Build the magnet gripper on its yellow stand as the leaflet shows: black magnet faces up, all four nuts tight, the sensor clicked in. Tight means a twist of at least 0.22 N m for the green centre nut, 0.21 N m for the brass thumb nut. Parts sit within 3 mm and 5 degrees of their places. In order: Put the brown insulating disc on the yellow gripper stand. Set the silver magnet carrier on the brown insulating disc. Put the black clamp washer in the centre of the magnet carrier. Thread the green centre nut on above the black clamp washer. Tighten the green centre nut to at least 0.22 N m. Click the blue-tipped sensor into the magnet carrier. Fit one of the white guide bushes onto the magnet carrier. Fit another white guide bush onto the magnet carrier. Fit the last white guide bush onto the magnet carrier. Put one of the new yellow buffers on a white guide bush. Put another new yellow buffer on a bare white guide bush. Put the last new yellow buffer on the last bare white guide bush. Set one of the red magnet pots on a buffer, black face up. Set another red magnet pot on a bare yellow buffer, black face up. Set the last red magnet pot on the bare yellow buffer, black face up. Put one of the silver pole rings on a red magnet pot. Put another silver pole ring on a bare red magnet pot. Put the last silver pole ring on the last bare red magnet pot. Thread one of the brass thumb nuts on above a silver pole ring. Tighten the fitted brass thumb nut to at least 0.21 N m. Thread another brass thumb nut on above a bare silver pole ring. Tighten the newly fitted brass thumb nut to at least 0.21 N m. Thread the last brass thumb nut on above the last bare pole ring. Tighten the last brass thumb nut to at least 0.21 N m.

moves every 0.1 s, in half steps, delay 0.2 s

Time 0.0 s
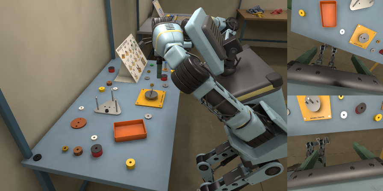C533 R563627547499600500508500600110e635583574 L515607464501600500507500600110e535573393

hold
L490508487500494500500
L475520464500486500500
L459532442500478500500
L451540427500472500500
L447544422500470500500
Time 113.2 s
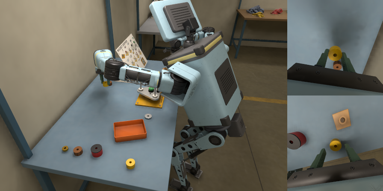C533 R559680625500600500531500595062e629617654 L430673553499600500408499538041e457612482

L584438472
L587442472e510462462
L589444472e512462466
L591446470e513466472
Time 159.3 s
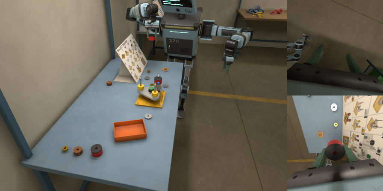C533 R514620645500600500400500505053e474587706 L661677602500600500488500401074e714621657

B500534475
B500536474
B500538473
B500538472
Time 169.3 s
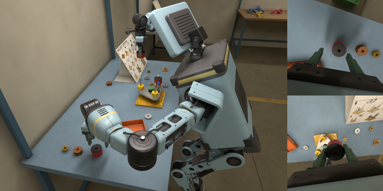C533 R492620555500600500511500599053e555587593 L441677411500600500401500517074e495621356

B504507495
B503505496
B502503497
B501502498
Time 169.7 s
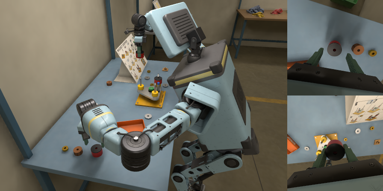C533 R490620555500600500512500599053e554587591 L437677412500600500402500519074e489621355

hold
hold
hold
hold
R501516483 L507508498
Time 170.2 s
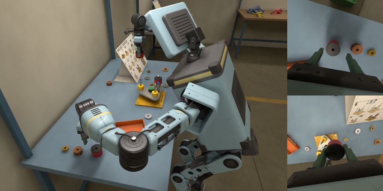C533 R490620555500600500513500599053e554587591 L436677412500600500402500519074e488621355

R502536463 L512514497
R503552448 L508510496
R503560441 L503504497
R503564436497498500500e476516491
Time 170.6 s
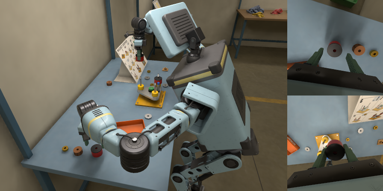C533 R490625550500600500513500599053e553589591 L438678412500600500402500519074e489621355

R504562437e474514487
R504550450e479510488
R503536464
R501514483
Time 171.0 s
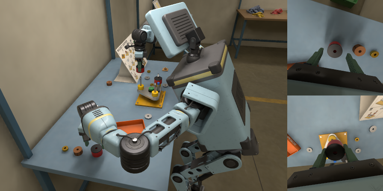C533 R491639536500600500512500599053e548592589 L438679411500600500402500519074e489621354

hold
R500498500
hold
hold
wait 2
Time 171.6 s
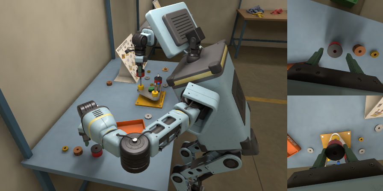C533 R491643533500600499512501599053e545594588 L438679411500600500402500519074e489621354

hold
R502506501 L502520501
R500514503 L502540501499498502500
R499518502 L502546501
R500512500 L499538502
R501506498 L500522500
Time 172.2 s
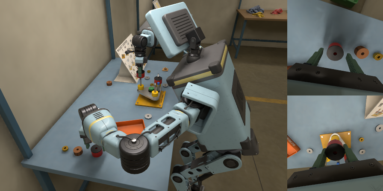C533 R491646533500600499512501599053e545595588 L438685412500600499402500518074e489623354

hold
L500500500502500501500
L500500500502500501468
hold
